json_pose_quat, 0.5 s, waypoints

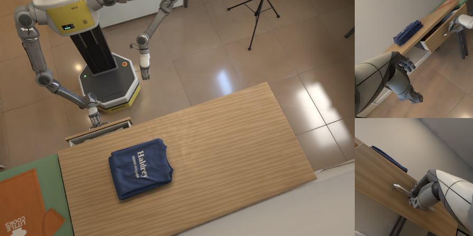R 633 -103 710, 89 0 -46, 46 0 89, 0, tips 17 40 134, 23 50 133, 6 49 132, -11 52 129. L 404 314 831, 17 -4 -98, -95 26 -17, 79, tips 11 -3 134, 25 -99 135, 7 -99 135, -11 -99 131. Base. Camera 1333 218 2459, -31 11 -94, 34 94 0
{"right": {"position": [0.633, -0.103, 0.710], "rotation": [0.367, 0.604, 0.604, 0.369], "gripper": 0.000, "thumb": [0.017, 0.040, 0.134], "index": [0.023, 0.050, 0.133], "middle": [0.006, 0.049, 0.132], "ring": [-0.011, 0.052, 0.129]}, "left": {"position": [0.404, 0.314, 0.831], "rotation": [0.054, -0.604, 0.792, -0.068], "gripper": 0.079, "thumb": [0.011, -0.003, 0.134], "index": [0.025, -0.099, 0.135], "middle": [0.007, -0.099, 0.135], "ring": [-0.011, -0.099, 0.131]}, "base": [0.000, 0.000, 0.000]}

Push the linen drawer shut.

{"right": {"position": [0.676, -0.103, 0.712], "rotation": [0.365, 0.605, 0.605, 0.367], "thumb": [0.017, 0.067, 0.122], "index": [0.021, 0.041, 0.129], "middle": [0.006, 0.047, 0.131]}, "left": {"position": [0.404, 0.314, 0.832]}, "base": [0.000, 0.000, -0.001]}
